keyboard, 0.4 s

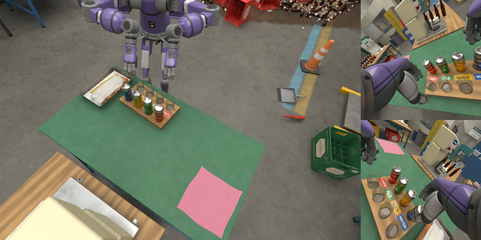R -211 792 824, 0 100 -1, -9 -1 -100, 50, tips 15 15 125, 21 79 125, 4 79 125, -13 80 121. L -18 791 806, 0 100 -1, 9 1 100, 49, tips 15 -15 124, 21 -79 125, 4 -79 126, -13 -80 122. Base. Camera 1035, 5 85 53, 100 -6 0

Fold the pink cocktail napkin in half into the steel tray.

R> x1 L> x1 B 13 30 -1.0
